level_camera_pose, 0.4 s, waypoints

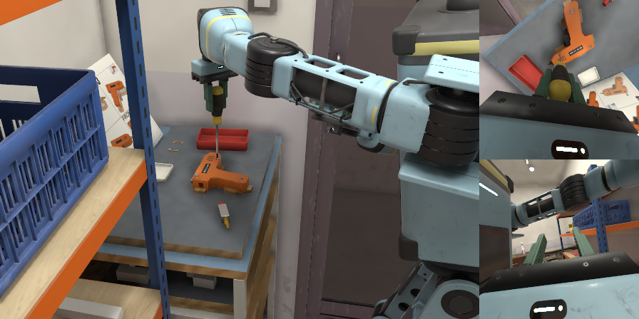R 191 436 990, -42 -48 -77, -87 -3 50, 52. L -63 496 1164, -1 100 -1, -82 -1 -58, 29. Base. Camera 1571, 0 49 87, 100 0 0
R548609498458452423413497550052 L484624541499600499418499442029 B500500500

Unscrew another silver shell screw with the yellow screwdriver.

R548609498458452423413497549052 L484625541500600499428499430000
